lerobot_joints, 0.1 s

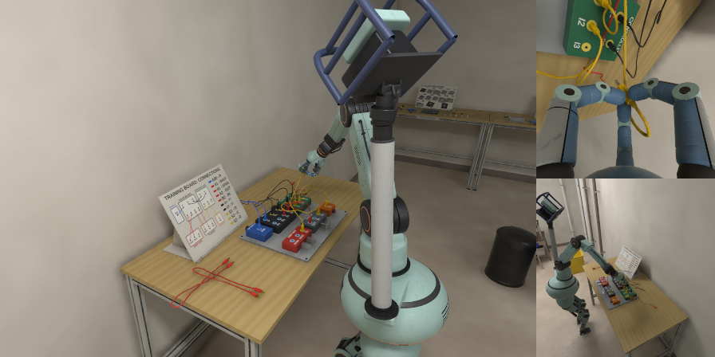R joints 52 32 93 59 36 -92, 473 -445 1032, 61 -8 -79, 79 -3 62, 8, tips 0 -9 129, 13 5 132, -12 5 132. Torso joints 290. Base. Camera -208 976 1661, 49 -78 -39, -85 -53 0
{"j1.pos": 52.4, "j2.pos": 31.9, "j3.pos": 92.6, "j4.pos": 58.9, "j5.pos": 36.4, "j6.pos": -92.0, "grip.pos": 6, "thumb_x.pos": 0.0, "thumb_y.pos": -8.8, "thumb_z.pos": 129.3, "index_x.pos": 12.6, "index_y.pos": 4.8, "index_z.pos": 131.8, "middle_x.pos": -12.5, "middle_y.pos": 5.0, "middle_z.pos": 132.1, "t1.pos": 290.3, "forward.pos": 0.0, "left.pos": 0.0, "turn_left.pos": 0.0}

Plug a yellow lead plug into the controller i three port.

{"j1.pos": 54.1, "j2.pos": 40.4, "j3.pos": 91.0, "j4.pos": 75.8, "j5.pos": 36.7, "j6.pos": -107.6, "grip.pos": 0, "thumb_x.pos": 0.0, "thumb_y.pos": -7.9, "thumb_z.pos": 128.5, "index_x.pos": 1.6, "index_y.pos": 2.9, "index_z.pos": 124.8, "middle_x.pos": -2.5, "middle_y.pos": 2.1, "middle_z.pos": 125.1, "t1.pos": 290.3, "forward.pos": -0.1, "left.pos": 0.2, "turn_left.pos": 0.0}
